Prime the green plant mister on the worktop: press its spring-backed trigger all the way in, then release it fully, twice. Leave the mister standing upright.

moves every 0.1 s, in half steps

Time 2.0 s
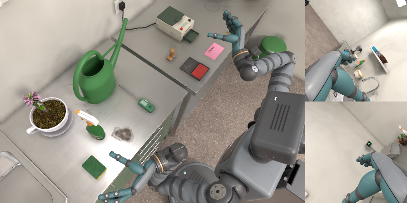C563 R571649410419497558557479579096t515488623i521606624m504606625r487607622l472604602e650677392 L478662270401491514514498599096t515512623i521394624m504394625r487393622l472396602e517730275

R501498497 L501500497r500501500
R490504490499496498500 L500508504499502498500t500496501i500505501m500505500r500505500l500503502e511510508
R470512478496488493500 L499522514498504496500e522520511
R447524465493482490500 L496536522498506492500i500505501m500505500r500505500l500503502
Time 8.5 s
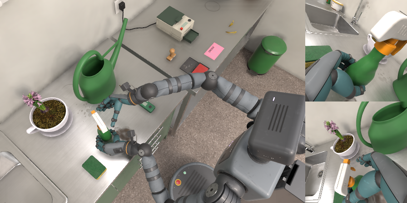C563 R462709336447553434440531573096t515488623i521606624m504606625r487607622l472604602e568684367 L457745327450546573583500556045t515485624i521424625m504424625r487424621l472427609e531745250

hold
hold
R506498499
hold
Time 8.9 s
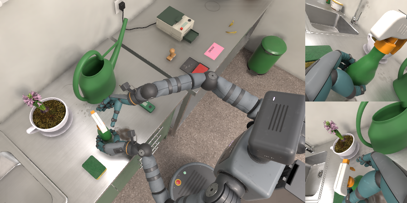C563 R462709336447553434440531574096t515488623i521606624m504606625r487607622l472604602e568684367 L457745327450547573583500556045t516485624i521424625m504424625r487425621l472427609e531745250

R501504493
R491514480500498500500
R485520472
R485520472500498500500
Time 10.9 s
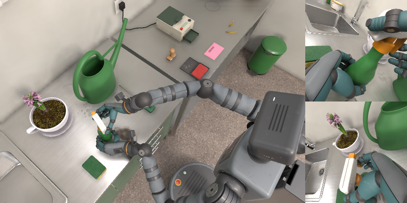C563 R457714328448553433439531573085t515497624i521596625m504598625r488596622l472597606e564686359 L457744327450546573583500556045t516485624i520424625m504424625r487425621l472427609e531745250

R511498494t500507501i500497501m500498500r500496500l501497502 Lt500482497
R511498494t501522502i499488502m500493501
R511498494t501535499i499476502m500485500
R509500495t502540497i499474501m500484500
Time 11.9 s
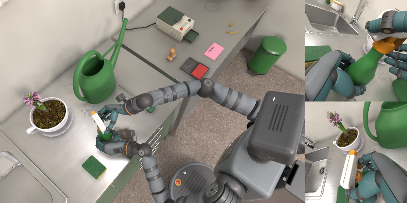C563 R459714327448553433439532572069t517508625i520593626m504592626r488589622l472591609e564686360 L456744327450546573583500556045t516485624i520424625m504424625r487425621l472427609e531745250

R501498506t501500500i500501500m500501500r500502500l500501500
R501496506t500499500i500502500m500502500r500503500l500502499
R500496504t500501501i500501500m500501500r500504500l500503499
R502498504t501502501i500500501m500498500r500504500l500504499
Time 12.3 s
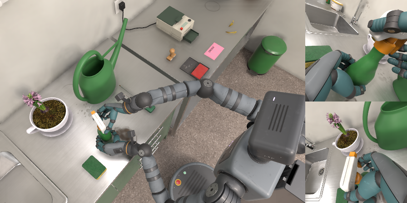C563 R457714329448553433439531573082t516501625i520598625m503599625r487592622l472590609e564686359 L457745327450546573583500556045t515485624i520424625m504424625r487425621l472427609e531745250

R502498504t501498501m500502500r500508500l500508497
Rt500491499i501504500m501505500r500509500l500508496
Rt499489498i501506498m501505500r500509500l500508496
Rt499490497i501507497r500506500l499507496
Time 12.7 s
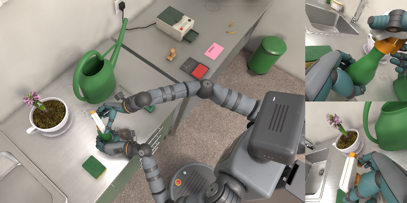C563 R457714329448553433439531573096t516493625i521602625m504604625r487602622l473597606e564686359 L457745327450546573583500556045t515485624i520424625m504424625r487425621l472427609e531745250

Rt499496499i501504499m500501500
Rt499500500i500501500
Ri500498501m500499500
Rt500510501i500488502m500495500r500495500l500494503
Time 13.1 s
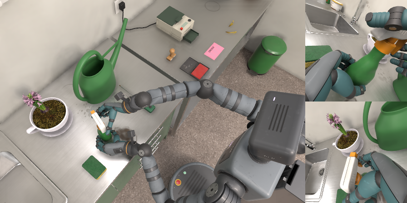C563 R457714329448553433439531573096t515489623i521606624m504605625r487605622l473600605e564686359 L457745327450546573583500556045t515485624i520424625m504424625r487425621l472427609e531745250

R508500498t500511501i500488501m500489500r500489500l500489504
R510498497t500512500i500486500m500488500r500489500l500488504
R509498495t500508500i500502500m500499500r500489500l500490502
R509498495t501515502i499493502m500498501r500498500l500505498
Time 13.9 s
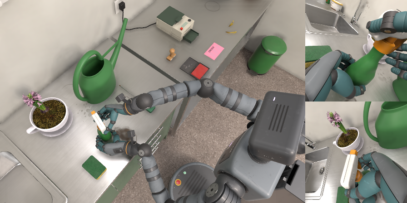C563 R458714327448553433439532572070t517509626i520594626m504593626r487593622l473594607e564686360 L456744327450546573583500556045t515485624i521424625m504424625r487425621l472427609e531745250

Ri500471498m501489499r500495500l500497502
Rt499536492
Rl500498501
hold
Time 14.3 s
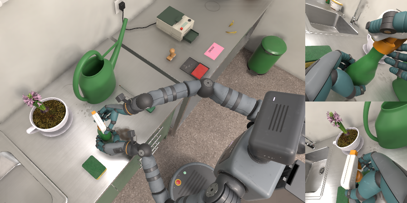C563 R458715327448553433439532572069t516508625i520593626m504592625r487589622l472591609e564686360 L456744327450546574583500556045t515485624i521424625m504424625r487425621l472427609e531745250

hold
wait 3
R502496504t499519499i500487501m500495500
R499496507t501500500i500499500m500499500
R499496507t500499500i500501500m500501500r500501500l500501500
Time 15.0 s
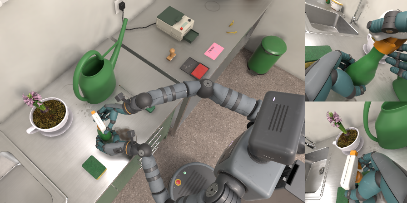C563 R458715328448553433439532572076t516504625i520595625m504594625r487589622l472591609e564686360 L456745327450546573583500556045t515485624i521424625m504424625r487425621l472427609e531745250

R501496506t500499500i500501500m501501500r500502500l500502499
R502496504i500500501m500499500r500503500l500503499
R502498504t501503500i500500501m500498500r500504500l500504499
R504498503t501494500i500505500m500503500r500509500l499509496
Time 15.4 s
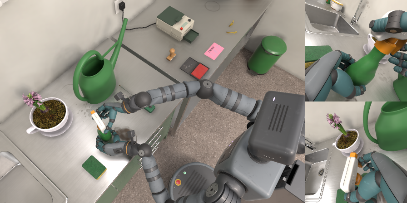C563 R457714329448553433439531573085t515500624i520599626m504600625r487592622l473593608e564686359 L457745327450547573583500556045t515485624i520424625m504424625r487425621l472427609e531745250

Rt501488498i501507498m501508500r500513500l500510495
Rt500487498i501507498m501508501l499510495
Rt499493499i501503499l499507497
Rt499499500i500503499m500499500
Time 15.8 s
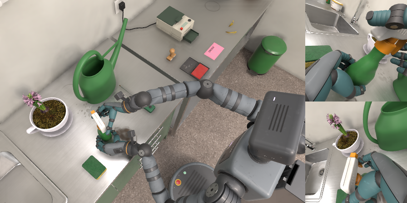C563 R457714329448553433439531573096t515487623i521604625m504608626r487604622l472601604e564686359 L457745327450547573583500556045t515485624i520424625m504424625r487425621l472427609e531745250

Rm500496500
R506500499i500501500l500501499
R506502499i500499501
hold
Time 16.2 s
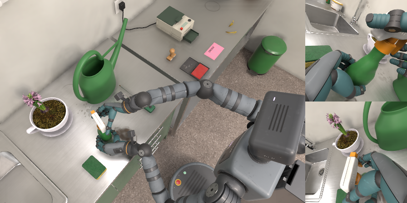C563 R457715329448553433439531573096t515489623i521605624m504605626r487604622l472603603e564686359 L457745327450546573583500556045t515485624i520424625m504424625r487425621l472427609e531745250

hold
R506498499 Lt501482497i501508499m499506499r500502500
hold
R508496502t500499500i500503499m500502500r500503500l500502499
R514492509
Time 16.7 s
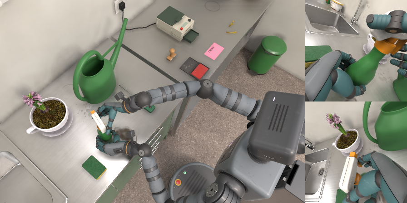C563 R457714329448553433439531573096t515489623i521605625m504605626r487606622l472604602e564686359 L456745327450546573583500556045t515485624i521424625m503424625r487424621l472427609e531745250

R520484516
R525478525i500501500
R531472533l500499501 L503494501500498500500
R540466540 L497488504500492500500
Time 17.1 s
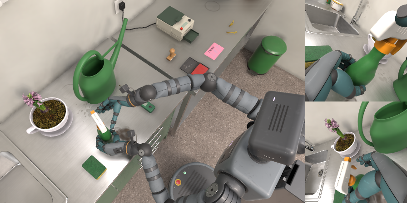C563 R462709335448553433439531573096t515488623i521606624m504606626r487607622l472605602e568684366 L456745327450547572582500557045t515485624i521424625m503424626r487424621l472427609e531745250

R546462539l500500501 L490486507500482500500
R548460535 L483486511501472502500e491496559
R551462527 L482488512501466502500
R551466518 L480492513501466502500
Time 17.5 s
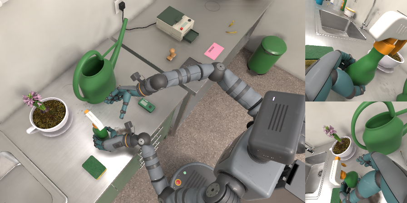C563 R472701343447553433439531573096t515488623i521606624m504606626r487607622l472603603e576680376 L451743329435547560568500574045t514485624i521424625m503424626r487424621l472427609e530745262

R547470511 L481496515500466500500e488480575
R541474505 L478500514500464500500e479468570
R535480502 L482500512501470502500e480466561
R528486501 L489504508500478500500t503482497e490474544
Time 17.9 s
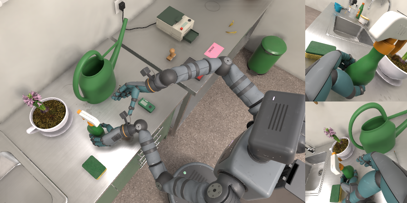C563 R480696344448553433439531573096t515488623i521606624m504606626r487607622l472603603e582677381 L446744332422546543548500588045t514485624i521424625m503424626r487424621l472427609e527740276

R520490499 L496504502500488500500
L500500500
hold
hold
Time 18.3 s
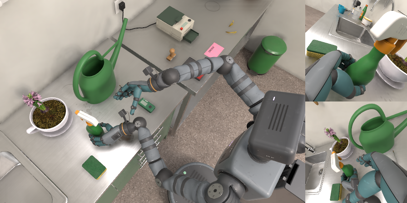C563 R481695344448553433439531573096t515488623i521606624m504606626r487607622l472603603e584677382 L445745332421546540545500589045t515485624i521424626m503424626r487424621l472427609e527738279

hold
hold
hold
R502498499
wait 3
L505500497t501491499i500505499m500503499r500501500
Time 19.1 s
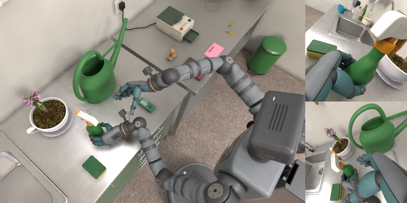C563 R481695344448553433439531573096t515488623i521606624m504606626r487607622l472603603e584677382 L445745332421546540545500589045t515485624i521424626m503424626r487424621l472427609e527738279

Lt499500500i500501500m500501500r500500501
R504500498 L505498497t500501500i500499500m500499500r500499500l500499500
L507496496t500501500i500498500m500498500r500498500l500498500
L518490491t500501500i500497500m500497500r500497499l500497500
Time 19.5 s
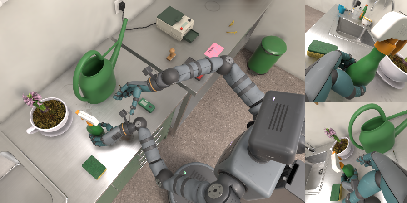C563 R481695344448553433439531573096t515488623i521606624m504606626r487607622l472603603e584677382 L446744332421546540545500589049t515487624i522423626m503423626r487423622l472426609e527738278

L533482485t500502500i500497500m500497500r500496500l500496500
L550472475t500508500i500492500m500491500r500491500l500487500
L563462469t500512500i500487500m501487500r500487500l500482499
L566460467t500515500i500483500m501483500r500484500l500481496
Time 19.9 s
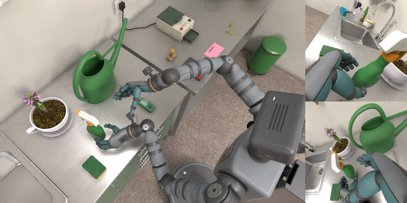C563 R481695344448553433439531573096t515488623i521606624m504606626r487607622l472603603e584677382 L455739327421546540546500589064t515494625i522415626m503414626r487414622l472413609e530742274

L563464469t500512500i499486500m501486500r500487500l500487496e510512481
L554470473r500491500e506506486
L543476479e504504491
L526486488
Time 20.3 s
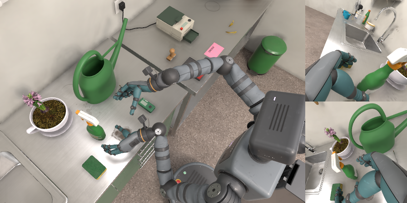C563 R481695344448553433439531573096t515488623i521606624m504606626r487607622l472603603e583677382 L467732321421546540546500589090t515506625i521401626m504401626r487401622l472401605e532745269

hold
hold
hold
hold
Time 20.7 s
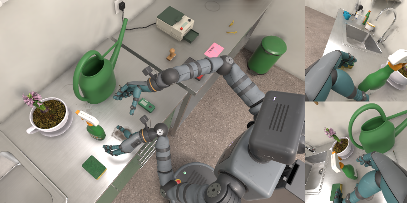C563 R481696344448553433439531573096t515488623i521606624m504606626r487607622l472603603e583677382 L468732320421546540545500589090t515506625i521401626m504400626r487400622l472401605e532745269

hold
L504498498
hold
hold
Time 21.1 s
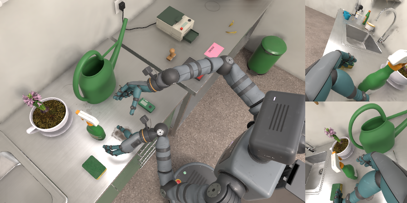C563 R481695344448553433439531573096t515488623i521606624m504606626r487607622l472603603e583677382 L468731320421546540546500589090t515506625i521401626m504400626r487400622l472401605e532745269

hold
hold
hold
hold
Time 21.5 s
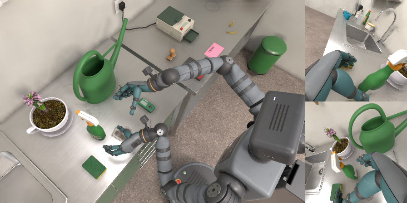C563 R481695344448553433439531573096t515488623i521606624m504606626r487607622l472603603e583677382 L468731320421546540545500589090t515506625i521401626m504400626r487400622l472401605e532745269

done
